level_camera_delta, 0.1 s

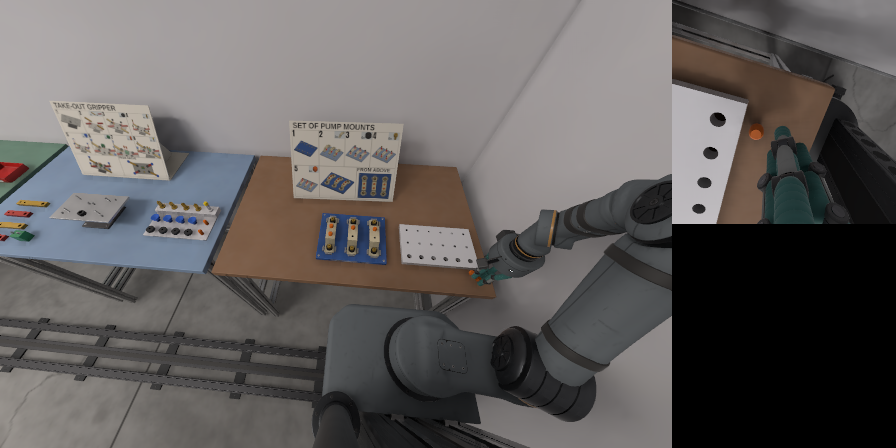R 461 691 257, 0 100 1, 82 0 -58, 14. Base. Head 5 56. Camera 1586, 0 83 56, 100 0 0

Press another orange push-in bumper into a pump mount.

R460485516499500500486 B500500500
